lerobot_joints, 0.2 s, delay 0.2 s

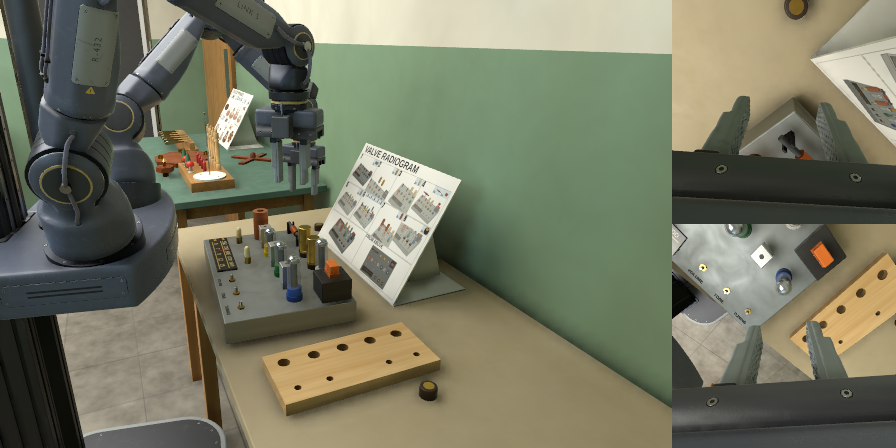R joints -3 19 18 107 -27 65 -27, 407 -149 302, 0 0 -100, 87 -49 0, 38. L joints 8 41 -4 92 -22 47 55, 498 284 146, -3 -3 -100, 77 -64 0, 58. Torso joints 585. Base. Camera 292 -1012 538, 21 91 -35, 97 -22 1
{"right_j1.pos": -2.8, "right_j2.pos": 18.8, "right_j3.pos": 17.6, "right_j4.pos": 106.9, "right_j5.pos": -27.2, "right_j6.pos": 64.8, "right_j7.pos": -26.9, "right_grip.pos": 35, "left_j1.pos": 7.7, "left_j2.pos": 40.7, "left_j3.pos": -3.7, "left_j4.pos": 92.2, "left_j5.pos": -21.5, "left_j6.pos": 47.3, "left_j7.pos": 54.8, "left_grip.pos": 53, "t1.pos": 585.2, "forward.pos": 0.0, "left.pos": 0.0, "turn_left.pos": 0.0}

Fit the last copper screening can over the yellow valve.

{"right_j1.pos": -2.8, "right_j2.pos": 18.9, "right_j3.pos": 17.6, "right_j4.pos": 106.9, "right_j5.pos": -27.2, "right_j6.pos": 64.8, "right_j7.pos": -26.9, "right_grip.pos": 35, "left_j1.pos": 14.9, "left_j2.pos": 52.1, "left_j3.pos": -0.5, "left_j4.pos": 68.6, "left_j5.pos": -27.9, "left_j6.pos": 49.1, "left_j7.pos": 29.4, "left_grip.pos": 53, "t1.pos": 585.2, "forward.pos": 0.0, "left.pos": 0.0, "turn_left.pos": 0.0}
